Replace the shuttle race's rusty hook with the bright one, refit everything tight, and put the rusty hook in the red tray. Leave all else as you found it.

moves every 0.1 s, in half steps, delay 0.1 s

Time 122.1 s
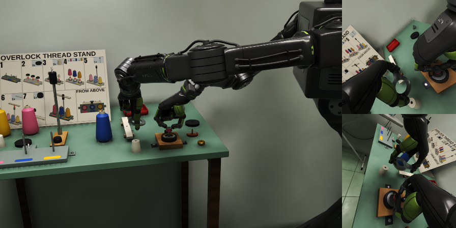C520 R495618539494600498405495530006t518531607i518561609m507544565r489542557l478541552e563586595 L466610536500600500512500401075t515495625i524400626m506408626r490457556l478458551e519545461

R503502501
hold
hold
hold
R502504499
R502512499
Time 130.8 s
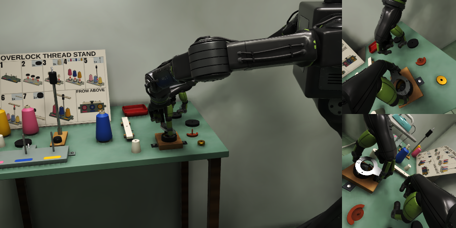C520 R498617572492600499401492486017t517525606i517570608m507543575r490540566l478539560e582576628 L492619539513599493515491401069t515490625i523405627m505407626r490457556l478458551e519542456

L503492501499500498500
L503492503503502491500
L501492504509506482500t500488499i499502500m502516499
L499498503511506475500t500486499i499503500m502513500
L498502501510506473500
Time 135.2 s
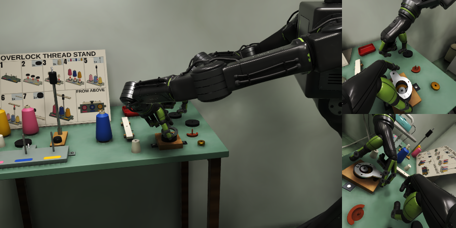C520 R498617572492600499401492486017t517525606i517570608m507543575r490540566l478539560e582576628 L493621541548588502502501400096t515512623i524396625m506394625r490459566l478461559e522558470

hold
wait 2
R497496503501484502500 L502490499
R492494507501468502500 L502482499
R489492512500462500500 L502474499
R489492510500460500500 L504468501e494480494
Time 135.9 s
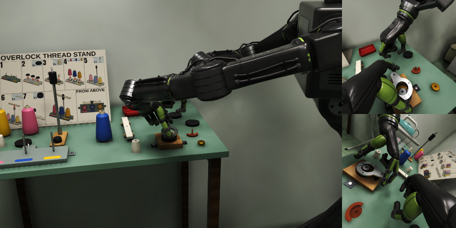C520 R497617572491600498404491475017t517525606i517570608m507543575r490540566l478539560e582574630 L493619542548588502502501400096t515512623i524396625m506394625r490459566l478461559e521557469

R489494510500460500500 L502468499e496478493
R489494510500462500500 L502470499500498500500t500490502i500505501m500506500e496482493
R489492510498462501500 L503480497498488501500t500484502i500512501m500512500
R490492508499464503500 L504490494497476503500t500486501m500511500
R494496502501476502500 L506496492493462504500t500496500m500511500
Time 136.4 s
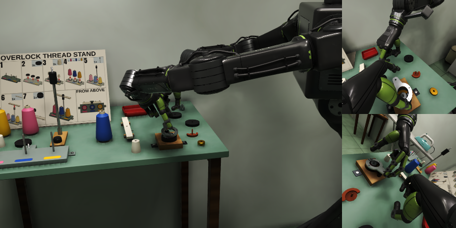C520 R494616576493600495419491442017t517525606i517570608m507543575r490540566l478539560e580568632 L493612542547588503506500400086t515503625i523403627m506400626r490459566l478461559e520552465

R499496498 L505494490492450507500t500499499i500499499m500505500
L505494490490440508500t500499499i500501499m500504499e499444439
L505494490488436508500i500502500m500501500e499420458
Re497496499 L506496492491444505500t500498500i500499500m500501500e499414490
L507498496493456504500t499500500i500502500e499412517
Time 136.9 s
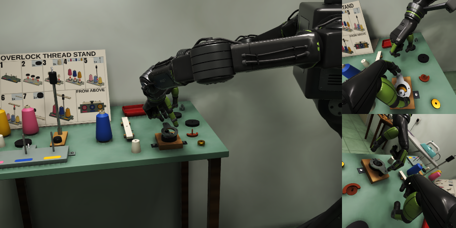C520 R493616576493600494426491434017t517525606i517570608m507543575r490540566l478539560e579567632 L493611541537592516551495414071t515496624i523409626m506411625r490459566l478461559e519539449

L503498497493460504500
L503504495495466504500
R502498499 L501500496497476503500e512420570
L504500492496484501500e513444559
L506500492496486499500e507474529
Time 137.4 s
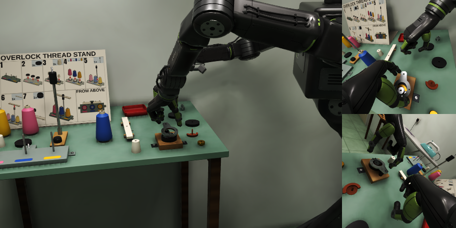C520 R493616576493600494425491434017t517525606i517570608m507543575r490540566l478539560e579567632 L493611540527594522575494435070t515496624i523411625m506411625r490459566l478461559e521514461

L503498495496486501500e501498502
L501498497499484503500e496512489
L502498499501486502500
L504498499499486503500
L503500497497486503500
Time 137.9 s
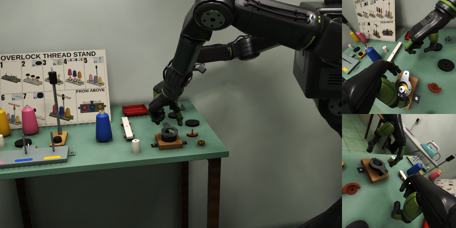C520 R493616576493600494425491434017t517525606i517570608m507543575r490540566l478539560e579567632 L493611540523594523583493445070t515496624i523411625m506411625r490459566l478461559e521512462

L503498497499486503500
L505500496495474504500e493536479
L506502494492452507500e489560480
L506504492490440508500e490558501
L504504492490438509500e493534530
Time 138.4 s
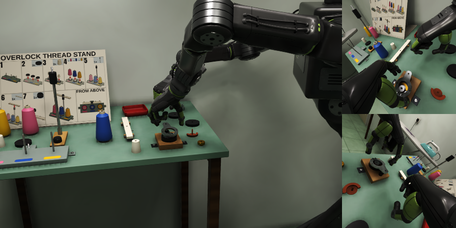C520 R493616576493600494425491434017t517525606i517570608m507543575r490540566l478539560e579567632 L494611539514596524594494468070t515496624i523411625m506411625r490459566l478461559e520522456

L505506496490444508500
L506504498492454507500
L503502497493464504500
L503502495495474504500e498528520
L503500497497486503500
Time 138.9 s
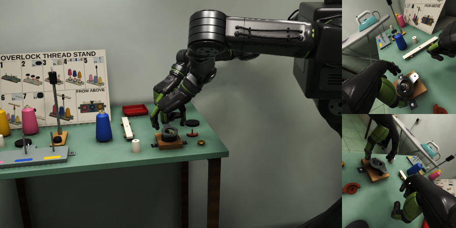C520 R493616577493600494425491434017t517525606i517570608m507543575r490540566l478539560e579567632 L494613538498598520599499515070t515496624i523411625m506411625r490459566l478461559e518528466

L501500496
hold
hold
L502506499500510500500
L503512501499520503500
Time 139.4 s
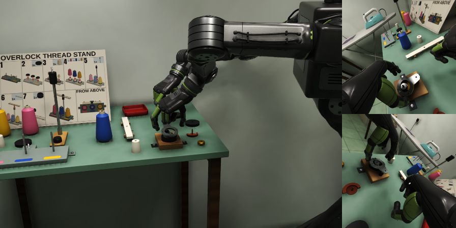C520 R493616576493600494425491434017t517525606i517570608m507543575r490540566l478539560e579566632 L494613538496598518598501521070t515496624i523411625m506411625r490459566l478461559e518531467

L503516501499522504500
L503516503501522504500
L503516501501514502500
L501516502
hold
